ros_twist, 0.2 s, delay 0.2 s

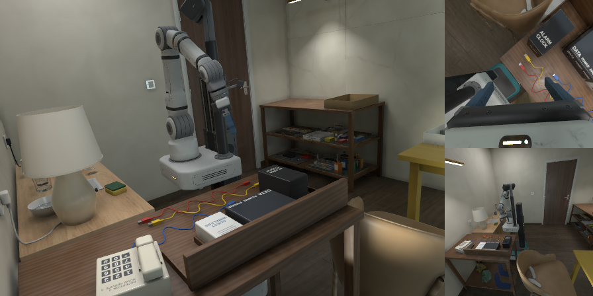R -4 376 239, -22 13 -97, 52 86 -1, 110. Base. Camera 594 1357 479, -47 -84 -27, -85 51 -11

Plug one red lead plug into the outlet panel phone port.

twist: {linear: {x: -0.001, y: -0.001, z: -0.090}, angular: {x: 0.00, y: 0.00, z: 0.00}}
gripper: {position: 0.110}
cmd_vel: {linear: {x: 0.000, y: 0.000}, angular: {z: 0.00}}
